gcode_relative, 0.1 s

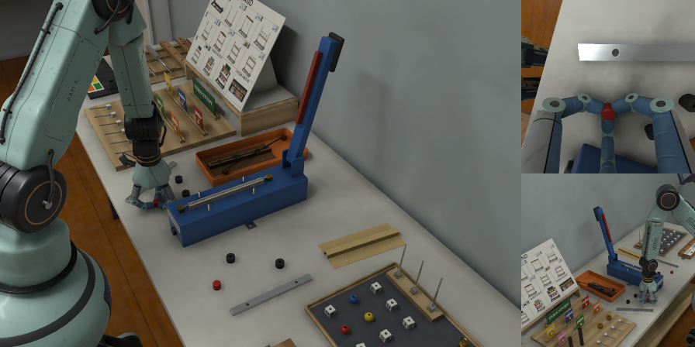R 253 193 0, 0 0 -100, 100 0 0, 12, tips 0 -15 131, 13 7 132, -12 6 132. Base. Camera 13 -769 863, 39 68 -62, 87 -49 0

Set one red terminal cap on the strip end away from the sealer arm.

G91 G1 X0.0 Y0.0 Z0.0 A0.0 B0.0 C0.0 S0.0
